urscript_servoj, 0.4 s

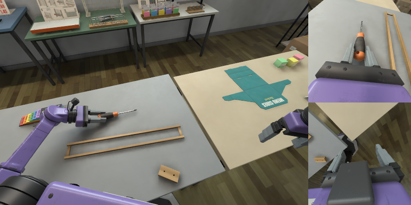R joints 149 89 44 126 -38 -125 81, 380 -360 1019, 0 0 -100, 0 -100 0, 94. L joints 157 130 17 101 93 77 -102, 447 346 850, 42 -79 -45, -88 -48 0, 33. Torso joints 740. Base. Camera 124 14 1449, 61 12 -79, 19 -98 0
servoj([2.6040, 1.5615, 0.7637, 2.2032, -0.6679, -2.1743, 1.4107]) # right
rq_move(0) # right
servoj([2.7429, 2.2640, 0.2911, 1.7599, 1.6184, 1.3422, -1.7810]) # left
rq_move(165) # left
set_torso([0.740])
set_base([0.000, 0.000, 0.0000])

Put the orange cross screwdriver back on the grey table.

servoj([2.7523, 2.2712, 0.2721, 1.7412, 1.6179, 1.3378, -1.7991]) # left
rq_move(254) # left
set_base([0.000, 0.000, -0.0001])
